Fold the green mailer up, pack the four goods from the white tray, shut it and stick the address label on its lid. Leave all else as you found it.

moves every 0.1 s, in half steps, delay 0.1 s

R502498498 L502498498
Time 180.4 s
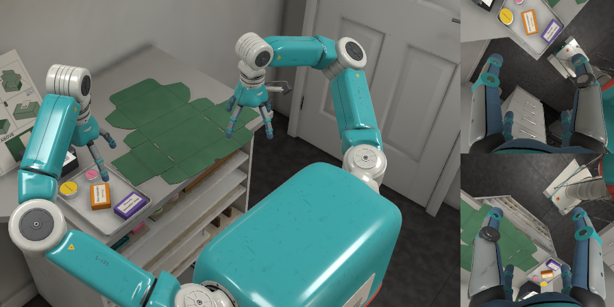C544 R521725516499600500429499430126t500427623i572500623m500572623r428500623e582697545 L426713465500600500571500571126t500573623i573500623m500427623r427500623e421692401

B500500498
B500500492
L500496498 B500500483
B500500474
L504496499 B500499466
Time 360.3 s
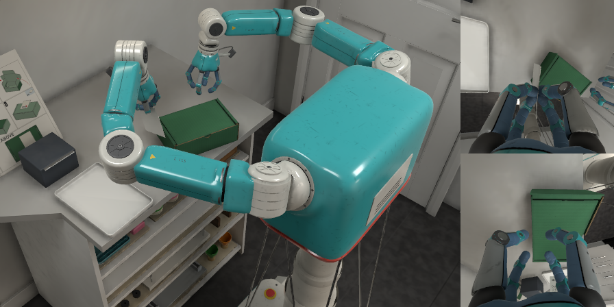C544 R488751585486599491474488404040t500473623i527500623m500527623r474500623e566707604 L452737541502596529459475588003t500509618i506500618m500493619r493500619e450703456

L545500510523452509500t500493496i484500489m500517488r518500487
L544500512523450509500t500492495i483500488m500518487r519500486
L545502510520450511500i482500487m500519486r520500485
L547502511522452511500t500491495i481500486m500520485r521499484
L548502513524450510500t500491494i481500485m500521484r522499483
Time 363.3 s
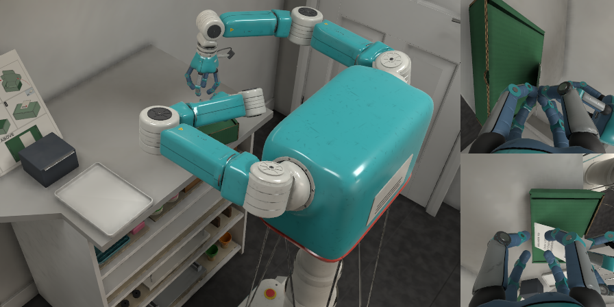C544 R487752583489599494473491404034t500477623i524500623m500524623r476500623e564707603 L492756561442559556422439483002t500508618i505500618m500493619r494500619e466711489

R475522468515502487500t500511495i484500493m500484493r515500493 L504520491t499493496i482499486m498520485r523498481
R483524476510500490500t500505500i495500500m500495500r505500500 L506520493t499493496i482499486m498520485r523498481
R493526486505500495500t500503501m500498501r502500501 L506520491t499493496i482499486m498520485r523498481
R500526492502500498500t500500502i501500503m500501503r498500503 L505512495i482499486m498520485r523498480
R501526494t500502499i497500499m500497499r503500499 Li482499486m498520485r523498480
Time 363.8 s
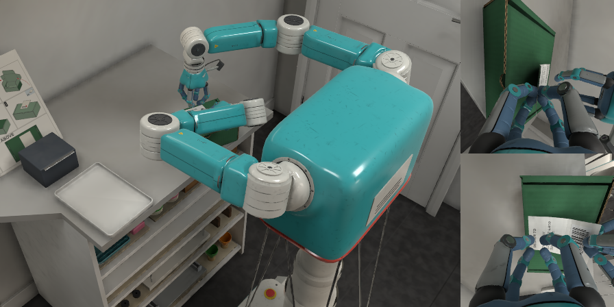C544 R482761577498600503472503404018t500485623i515500623m500516623r484500622e554709592 L493762559442559556422439483002t500508618i505500618m500493619r494500619e466716488

R503516497t500512494i482500490m500483491r517500491 L500498498i482498486m498520485r523498480
R502504498t500501500i498500500m500499500r501500500 L500498498i482498486m498520485r523498480
Rt500505498i492500496m500493497r507500497 Li482498486m498520485r523498480
Rt500495503i507500504m500506504r493500504 Li482498486m498520485r523498480
Rr495500503 Lt499493496i482498487m498520485r523498480
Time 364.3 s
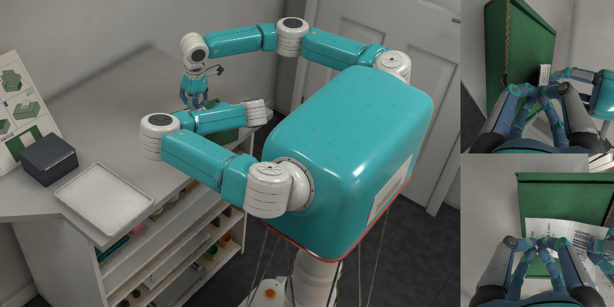C544 R482763577498600503473502404006t500490621i508500620m500509620r491500620e554710592 L493762559442559556422439483002t500508618i505500618m500493619r494500619e466716488

R500502498 Lt499493496i482498487m498520485r523498480
R500506498 Lt499493496i482498487m497520485r523498480
R502508498 Lt499493496i482498487m497520485r523498480
R502508498 Lt499493495i482498486m497520485r523498479
R502508498 Lt499493495i482498486m497520485r523498479
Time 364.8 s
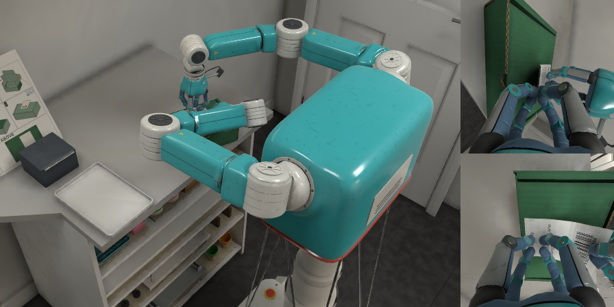C544 R482765576498600503473502404014t500486623i514500623m500514623r486500623e554711592 L493762559442559556422439483002t500508618i505500618m500493619r494500619e466716488

R502510498 Lt499493496i482498487m497520485r524498479
R500510498 Lt499494496i482498487m497520485r524498479
R500508498 Lt499494496i482498487m497520485r524498479
R502496498 Lt499494496i482498487m497520485r524498479
R502496500i501500501 Lt499494496i482498487m497520485r524498479
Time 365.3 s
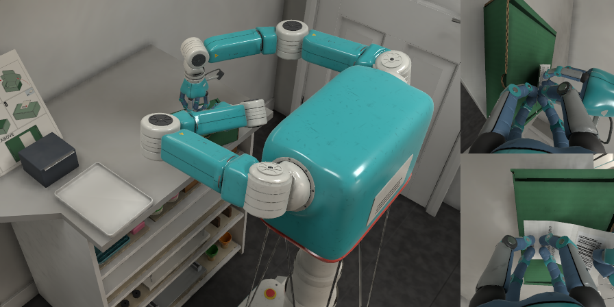C544 R482767576497600503473502404014t500486623i513500623m500513623r486500623e554712592 L493762559442559556422439483002t500508618i505500618m500493619r494500619e466716488

R500496500 Lt500491494i481500486r520500485
Ri501500500
hold
hold
R500504498
